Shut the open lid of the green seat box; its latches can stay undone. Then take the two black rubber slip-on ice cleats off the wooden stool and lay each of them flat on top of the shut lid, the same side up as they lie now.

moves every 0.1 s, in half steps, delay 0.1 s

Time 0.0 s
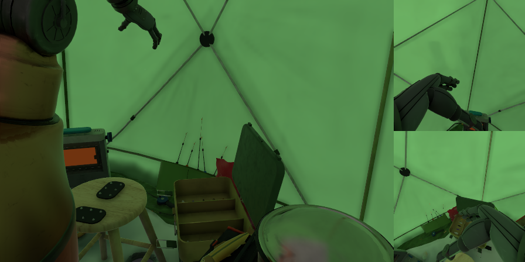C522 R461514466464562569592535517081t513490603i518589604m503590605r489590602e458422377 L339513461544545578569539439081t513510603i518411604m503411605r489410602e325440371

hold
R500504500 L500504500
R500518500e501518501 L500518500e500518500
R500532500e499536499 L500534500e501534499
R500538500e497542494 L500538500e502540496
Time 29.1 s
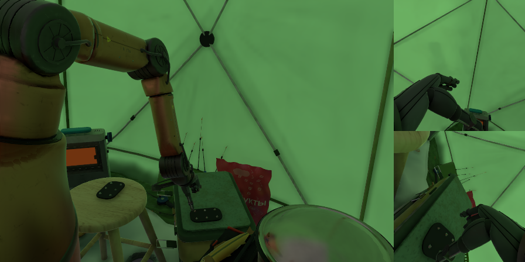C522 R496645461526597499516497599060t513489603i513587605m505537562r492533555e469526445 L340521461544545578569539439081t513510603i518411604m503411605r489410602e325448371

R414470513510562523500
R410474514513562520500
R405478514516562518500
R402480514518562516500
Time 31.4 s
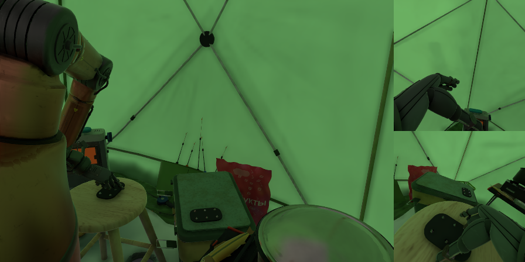C522 R425641472511591539596500472060t513489603i513587605m505537562r492533555e430534449 L340521461544545578569539439081t513510603i518411604m503411605r489410602e325448371

hold
R501504499
R504508499
R506510500500498500500
R506508503
R504508502
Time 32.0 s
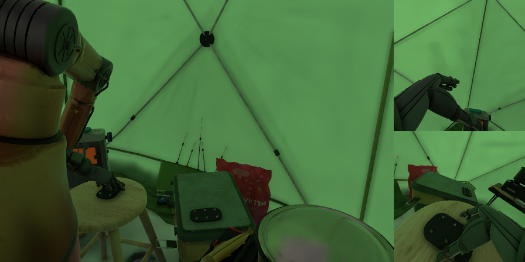C522 R425642472511591539596500473060t513489603i513587605m505537562r492533555e430535449 L340521461544545578569539439081t513510603i518411604m503411605r489410602e325448371

R501510499
R500512500
R500510500
R500510500
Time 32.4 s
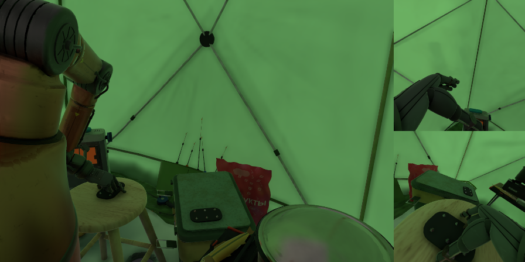C522 R426645472511591539596500473060t513489603i513587605m505537562r492533555e430537448 L340521461544545578569539439081t513510603i518411604m503411605r489410602e325448371

R500498500
R500498500i499503499
hold
hold
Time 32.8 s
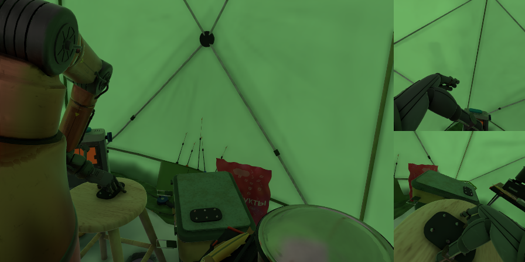C522 R426645472511591539596500473061t513489603i513587604m505537562r492533555e430537448 L340521461544545578569539439081t513510603i518411604m503411605r489410602e325448371

hold
hold
R500498500
R500496500
Ri500499500
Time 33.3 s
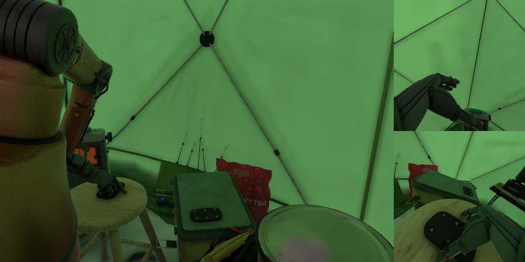C522 R426644472511591540596500473062t513489603i512590603m505537562r492533555e430537448 L340521461544545578569539439081t513510603i518411604m503411605r489410602e325448371

hold
hold
hold
hold
hold
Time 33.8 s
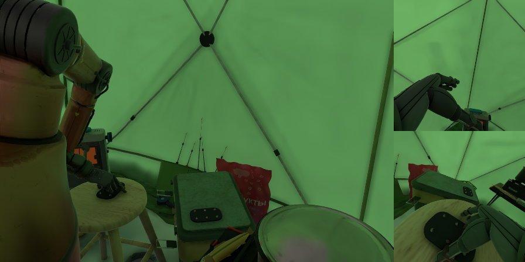C522 R426644472511591539596500473061t513489603i512589603m505537562r492533555e430537448 L340521461544545578569539439081t513510603i518411604m503411605r489410602e325448371

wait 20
Rt500504501i500497501
Rt500509501i500489502
hold
Rt500502501i500492501
Ri500494500
Ri500494500
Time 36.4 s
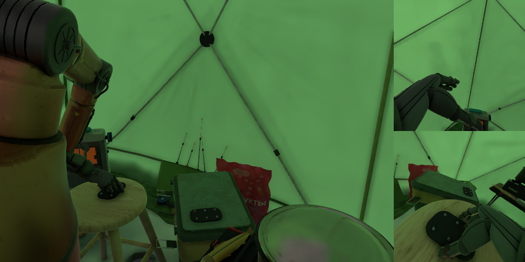C522 R426644472511591540596500473050t513496604i513580605m505537562r492533555e430537448 L340521461544545578569539439081t513510603i518411604m503411605r489410602e325448371

Rt500499500i500494500
Ri500498500
Rt500508502i500491501m500500499r500500499
Rt500516502i501484500m500500497r500500498
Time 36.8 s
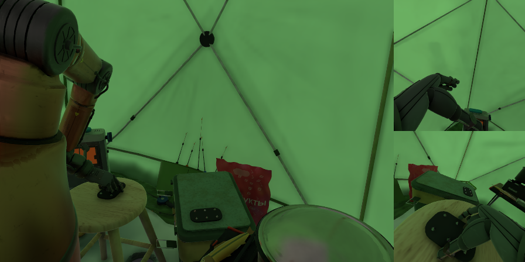C522 R426644472511591539596500473050t513494605i513576605m505537562r492533555e430537448 L340521461544545578569539439081t513510603i518411604m503411605r489410602e325448371

Rt500520502i501479499r500500497
R506494500m500500497
R514482503i501479498m500500497r500500498
R534474507r500500498
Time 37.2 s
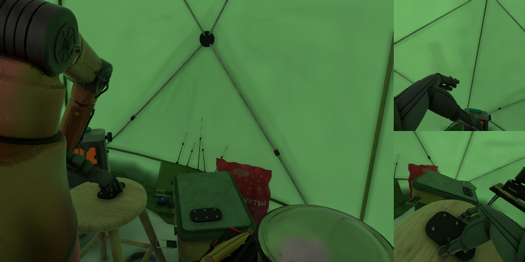C522 R426644472511591539596500473044t513498605i513574605m505537559r492534553e430536448 L339521461544545578569539439081t513510603i518411604m503411605r489410602e325448371

R556472511m500500497r500500498
R579476515499496501500
R591482517499490501500m500500498r500500498
R598488519500486500500t501517501m500500498r500501498
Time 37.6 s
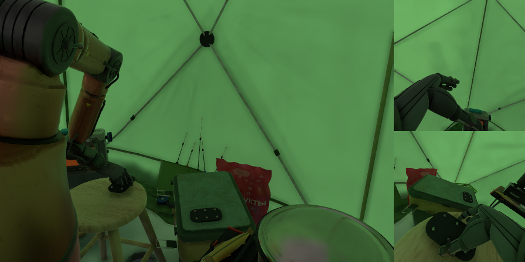C522 R438638474510591539597500474044t513498605i513573605m505537555r492534550e439529451 L340521461544545578569539439081t513510603i518411604m503411605r489410602e325448371

R601492522500484500500
R600498520500482500500
R600502520500482500500m500501499r500501499e563492489
R598508519500484500500e556500487
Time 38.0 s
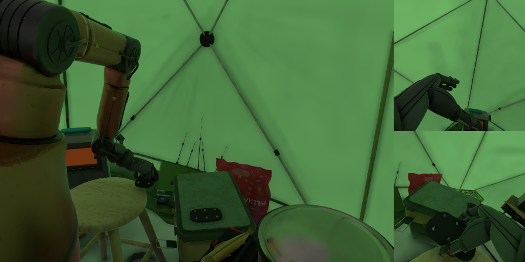C522 R459637479505591540599501486044t513498605i513573605m505537554r492534549e451523451 L340521461544545578569539439081t513510603i518411604m503411605r489410602e325448371

R600512520500484500500e549504485
R597520520499482499500e548516481
R595526518499482499500r500501499
R588536517501482499500
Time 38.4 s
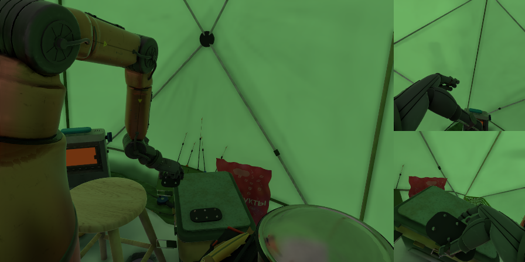C522 R481640484500592540600501499044t513498605i513573605m505538553r491535548e463525447 L340521461544545578569539439081t513510603i518411604m503411605r489410602e325448371

R581546518501482499500
R560550510501486499500
R538548506501492499500
R518540505
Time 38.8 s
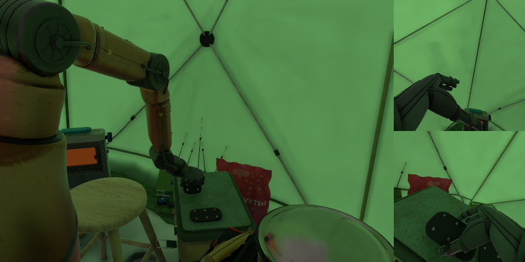C522 R498650487495591540599500512044t513498605i513573605m505538553r491536547e470536441 L340521461544545578569539439081t513510603i518411604m503411605r489410602e325448371

R507528502
R503514500
R500504500
hold
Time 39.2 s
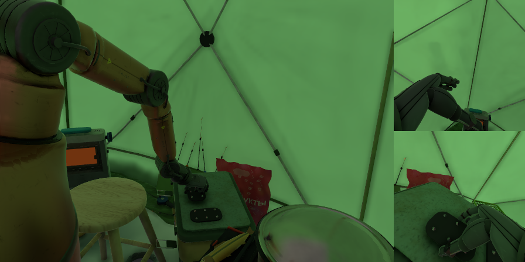C522 R500657488495591540599500513044t513498605i513573605m505538553r491536547e469545437 L340521461544545578569539439081t513510603i518411604m503411605r489410602e325448371

hold
hold
R500500500
R500506500
R500510500
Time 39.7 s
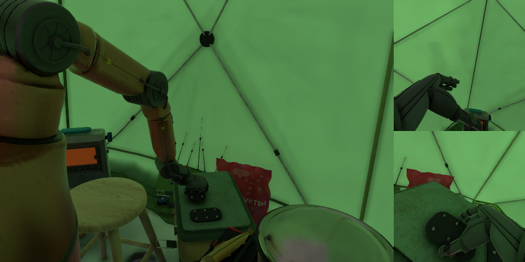C522 R500657488495591540599500513044t513498605i513573605m505538553r491536547e468545437 L340521461544545578569539439081t513510603i518411604m503411605r489410602e325448371

R501510499
R501508499
R500508500
R500510500
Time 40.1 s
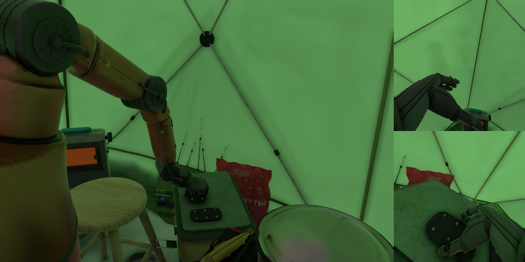C522 R500659488495591540599500513044t513498605i513573605m505538553r491536547e468548436 L340521461544545578569539439081t513510603i518411604m503411605r489410602e325448371

R499510499
R499498499i501483499
hold
hold
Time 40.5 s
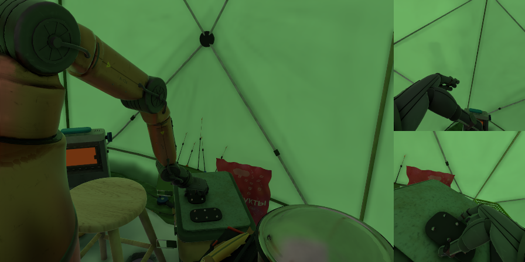C522 R500659488495591540599500513045t513498605i513572605m505538553r491536547e468548436 L340521461544545578569539439081t513510603i518411604m503411605r489410602e325448371

hold
hold
hold
Rt500509501i501491500
Rt500499500i500499500
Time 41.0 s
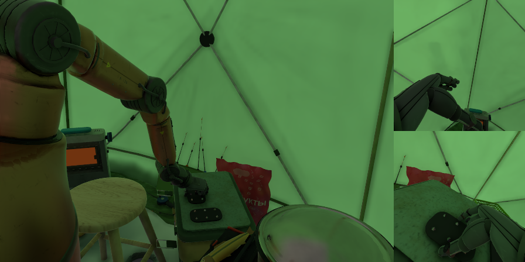C522 R500660488495591540599500513045t513498605i513572606m505538553r491536547e467548436 L340521461544545578569539439081t513510603i518411604m503411605r489410602e325448371

Rt500498500i500502500
Rt500497500i500504500
Rt500496499i500513499m500499502r500499502
Rt500495499i500515498m500499505r500498505
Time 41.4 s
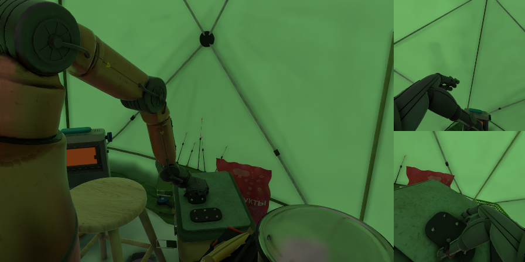C522 R500660488495591540599500513051t513494605i513577606m505538553r491536547e467548436 L340521461544545578569539439081t513510603i518411604m503411605r489410602e325448371

Ri500510498m500498506r500498506
Ri500503499m500499506r500499505
Rm500500504r500500504
Rm500501503
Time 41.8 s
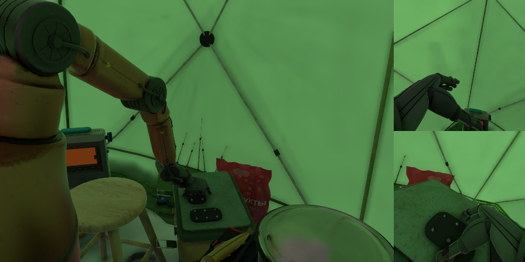C522 R500660488495591540599500513060t513490603i512589604m505536560r492534553e467548436 L340521461544545578569539439081t513510603i518411604m503411605r489410602e325448371

hold
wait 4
R500498500
R499490499
R499478499
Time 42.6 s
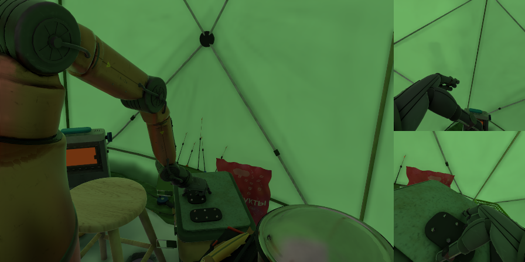C522 R500659488495591540599500513061t513489603i512589604m505537562r492534555e467548436 L340521461544545578569539439081t513510603i518411604m503411605r489410602e325448371

R499458499
R496436493
R491422484
R487414477
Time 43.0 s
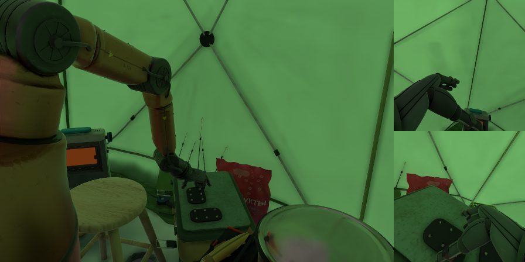C522 R500648486495591541599499513061t513489603i512589604m505537562r492534555e471537440 L340521461544545578569539439081t513510603i518411604m503411605r489410602e325448371

R484416471
R482430468
R483448470
R488468478
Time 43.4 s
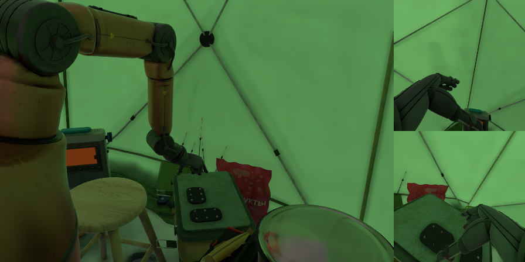C522 R496631480495591541599499513061t513489603i512589604m505537562r492534555e474517444 L340521461544545578569539439081t513510603i518411604m503411605r489410602e325448371

R494482487
hold
R500498500
hold
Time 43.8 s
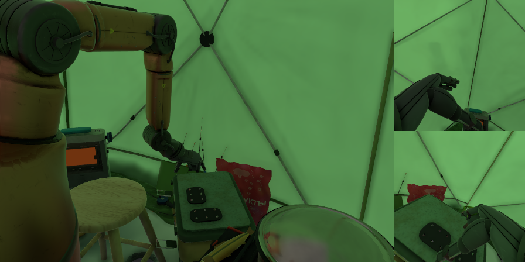C522 R495628478495591541599500513061t513489603i512589604m505537562r492534555e475512444 L340521461544545578569539439081t513510603i518411604m503411605r489410602e325448371

hold
hold
hold
hold
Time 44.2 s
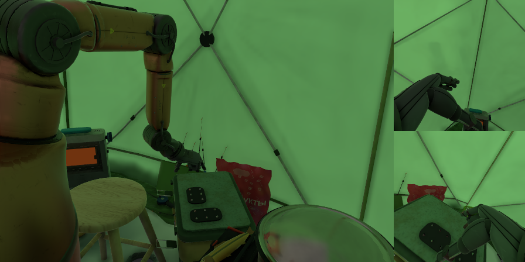C522 R495628478495591540599500513061t513489603i512589604m505537562r492534555e475512444 L340521461544545578569539439081t513510603i518411604m503411605r489410602e325448371

hold
hold
hold
hold
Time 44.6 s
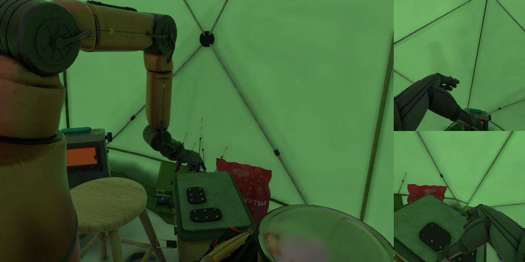C522 R495628478495591540599500513061t513489603i512589604m505537562r492534555e475512444 L340521461544545578569539439081t513510603i518411604m503411605r489410602e325448371

done
